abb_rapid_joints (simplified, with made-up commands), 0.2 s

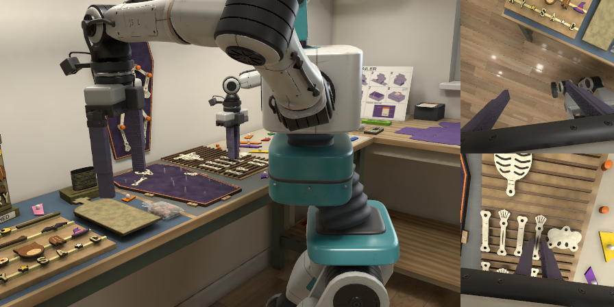R joints 72 97 -84 109 88 -78 43, 326 -506 34, 0 0 -100, -51 -86 0, 16. L joints -13 117 27 114 119 -90 34, 360 362 237, 0 0 -100, 0 -100 0, 128. Torso joints 324. Base. Camera 31 1057 478, 19 -95 -27, -98 -18 -4
T_ROB_R: MoveAbsJ [72.0,96.6,-84.0,108.9,88.3,-78.1,43.4], v10, fine, tool0;
T_ROB_R: g_MoveTo 15.6;
T_ROB_L: MoveAbsJ [-13.1,116.6,27.1,114.4,118.5,-89.8,33.8], v10, fine, tool0;
T_ROB_L: g_MoveTo 128.0;
Set_torso [323.6];
Set_base [0.0,0.0,0.0];

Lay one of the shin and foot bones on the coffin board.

T_ROB_R: MoveAbsJ [71.3,96.4,-84.6,108.7,87.9,-76.8,43.6], v40, fine, tool0;
Set_base [0.1,0.0,0.0];
